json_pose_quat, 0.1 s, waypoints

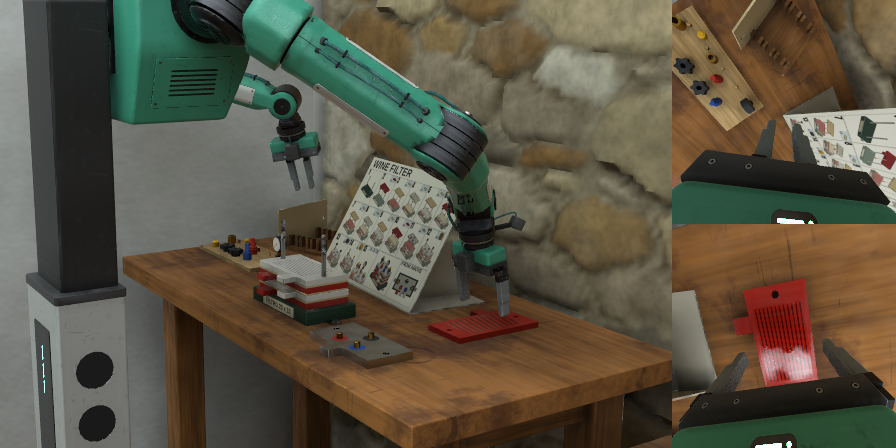R 634 -201 877, 17 0 -99, 0 -100 0, 110. L 577 413 1025, 26 3 -97, 73 -66 18, 24. Base. Camera -639 -1700 1457, 51 83 -21, 85 -53 0
{"right": {"position": [0.634, -0.201, 0.877], "rotation": [0.002, -0.996, 0.001, -0.085], "gripper": 0.110}, "left": {"position": [0.577, 0.413, 1.025], "rotation": [0.042, 0.903, 0.409, 0.124], "gripper": 0.024}, "base": [0.000, 0.000, 0.000]}

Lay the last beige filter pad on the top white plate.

{"right": {"position": [0.634, -0.201, 0.878], "rotation": [0.001, -0.996, 0.000, -0.087]}, "left": {"position": [0.606, 0.463, 1.019], "rotation": [0.028, 0.923, 0.352, 0.153]}}
